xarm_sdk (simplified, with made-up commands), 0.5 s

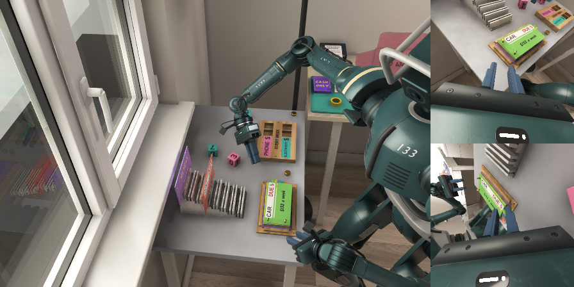R 342 -363 81, -4 78 -62, 24 -60 -77, 15. L 341 -23 70, 21 -80 -57, -97 -26 0, 25. Base. Camera 730 650 1161, -17 -72 -68, -96 28 -5
right.set_servo_cartesian([341.8, -362.7, 81.3, -129.1, -9.5, 10.6])
right.set_gripper_position(119)
left.set_servo_cartesian([340.7, -22.6, 70.2, 179.8, -55.5, -74.7])
left.set_gripper_position(193)
base.move(0.0, 0.0, 0.0)

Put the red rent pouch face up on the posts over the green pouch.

right.set_servo_cartesian([423.0, -402.0, 123.3, -141.6, -36.3, 25.6])
left.set_servo_cartesian([340.8, -22.7, 70.1, 179.8, -55.5, -74.7])
base.move(-0.1, -0.1, 0.0)
